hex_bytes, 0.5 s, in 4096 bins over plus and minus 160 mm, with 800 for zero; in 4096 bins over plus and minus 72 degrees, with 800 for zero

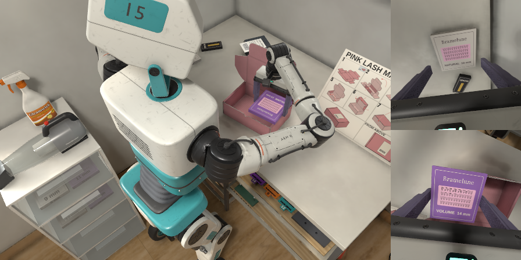R 214 954 853, 0 100 -1, -77 0 63, 120. L -156 993 1327, 26 95 16, -51 0 86, 128. Base. Camera 1081, -7 78 62, 100 9 0

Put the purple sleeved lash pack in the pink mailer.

7BB9318107FF7FE8301FF800800800800800800010800800800
